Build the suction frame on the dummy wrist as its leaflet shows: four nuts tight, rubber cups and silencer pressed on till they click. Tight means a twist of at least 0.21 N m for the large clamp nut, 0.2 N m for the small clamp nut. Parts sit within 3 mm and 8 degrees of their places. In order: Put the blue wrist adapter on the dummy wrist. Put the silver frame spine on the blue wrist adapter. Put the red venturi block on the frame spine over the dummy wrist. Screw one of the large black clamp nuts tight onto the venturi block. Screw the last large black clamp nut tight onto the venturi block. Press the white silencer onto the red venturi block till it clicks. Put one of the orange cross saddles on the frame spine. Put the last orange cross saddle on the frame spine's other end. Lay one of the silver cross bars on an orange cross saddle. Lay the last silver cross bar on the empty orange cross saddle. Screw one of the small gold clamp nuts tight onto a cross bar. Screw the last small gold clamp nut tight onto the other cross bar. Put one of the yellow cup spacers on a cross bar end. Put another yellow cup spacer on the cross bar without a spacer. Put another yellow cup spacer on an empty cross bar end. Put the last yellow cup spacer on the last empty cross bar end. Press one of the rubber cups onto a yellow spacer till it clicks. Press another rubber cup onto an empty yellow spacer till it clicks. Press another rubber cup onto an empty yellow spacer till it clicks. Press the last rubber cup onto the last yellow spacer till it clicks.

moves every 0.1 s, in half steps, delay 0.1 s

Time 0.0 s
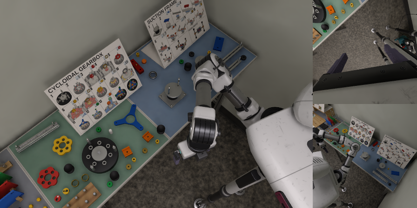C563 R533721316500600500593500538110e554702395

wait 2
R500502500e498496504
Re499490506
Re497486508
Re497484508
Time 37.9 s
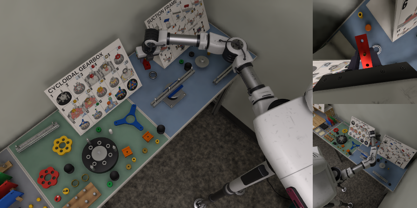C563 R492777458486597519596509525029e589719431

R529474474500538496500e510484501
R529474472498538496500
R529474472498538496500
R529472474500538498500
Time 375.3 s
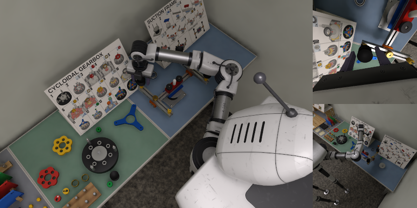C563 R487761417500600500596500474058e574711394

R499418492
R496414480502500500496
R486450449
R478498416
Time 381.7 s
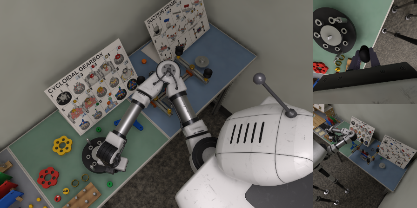C563 R463778322500600499596500474025e523704393

R570466576
R570466576
R570466576
R570466576
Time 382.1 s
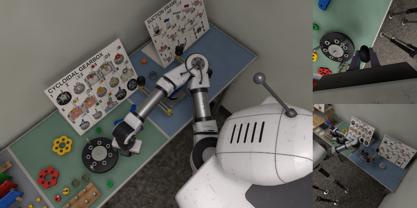C563 R478771338500600499596500474025e550703396

R570468576
R570468576
R569466574
R569466574
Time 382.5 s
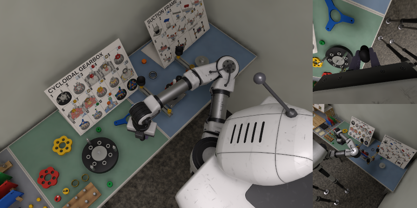C563 R493764354500600499596500474025e577706392

R568466576
R568466576
R568466578
R567468574e576500448
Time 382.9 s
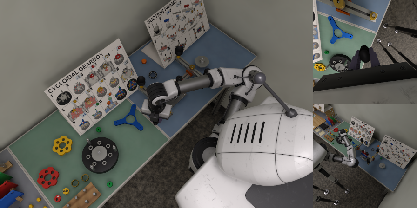C563 R509756371500600499596500474025e598710383

R561480567e564480446
R549496555
R528520533
R512534515
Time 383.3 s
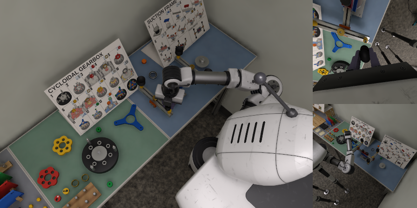C563 R519754382500600499596500474026e608710375

R502526504502500500490
R500510500502500500490
R500500500500500500490
R500500500500500500490
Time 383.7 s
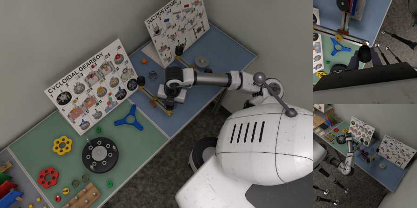C563 R520758383500600500596500474033e608712375

R500500500500500500490
R500500500500500500490
R500498500500500500490
R500500500500500500490
hold
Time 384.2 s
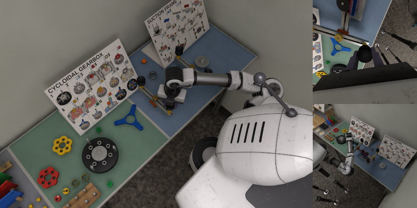C563 R520758383500600500596500474036e608712375

hold
R498500500
R496502498
hold
R500506500
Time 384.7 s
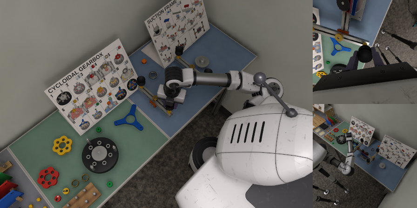C563 R519758383500600500596500474037e608712375

R500510500
R500512500
R500514500
R500514500
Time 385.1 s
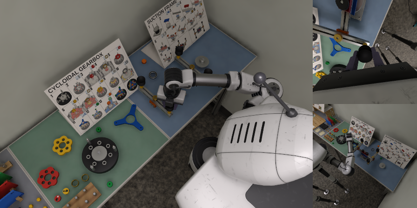C563 R519761383500600500596500474037e608713375

R500514500
R500512500
R500508500
hold
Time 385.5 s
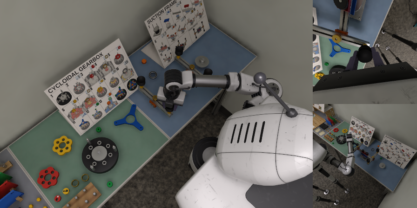C563 R519762383500600500596500474037e608714375

hold
R500512500
R500518500
R500522500
R498524500500500500500
R498526500
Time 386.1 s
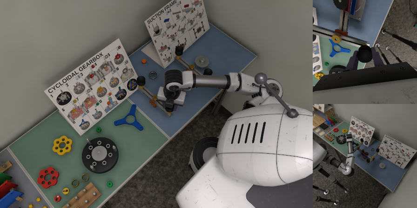C563 R520763383500600500596500474037e608714375

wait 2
R498516500
R498506500
R498500500
R498494500
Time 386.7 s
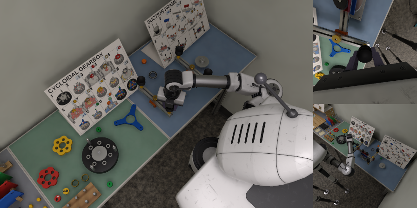C563 R520763383500600499596500474037e609714375

hold
hold
R498496500500500500517
R498500500500500500521
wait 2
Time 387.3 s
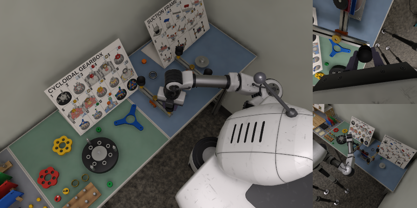C563 R520763383500600499596500474037e608714375

hold
hold
hold
hold
hold
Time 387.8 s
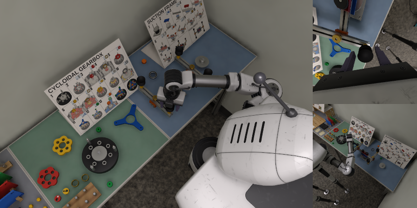C563 R519763383500600499596500474058e608714375

R500476500
R502448498500500500532
R507422493
R516414484
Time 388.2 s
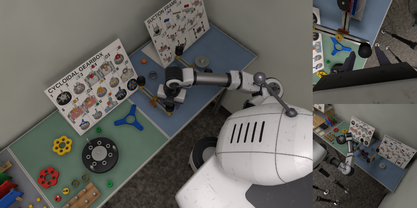C563 R520753382500600500596500474058e608710374

R536418465e528444450
R552432449e545442426
R559444438e551464423
R559456438e546492434
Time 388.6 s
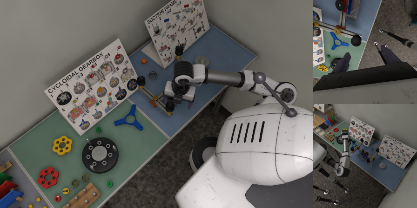C563 R529738373500600500596500474090e616700362

R548468450e538502445
R538476463e528492448
R520488479e516488466
R507496493e503492488
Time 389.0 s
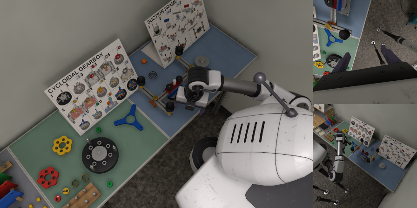C563 R537733365500600500597500474090e622699351

hold
hold
hold
hold
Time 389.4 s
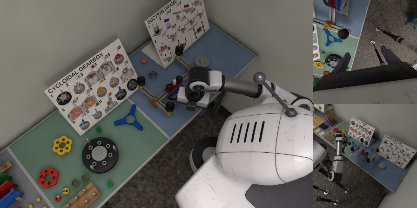C563 R537733365500600499597500474090e622699352

hold
hold
hold
hold
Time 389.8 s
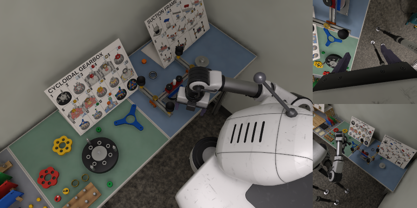C563 R537733365500600499597500474090e622699352

hold
hold
hold
hold
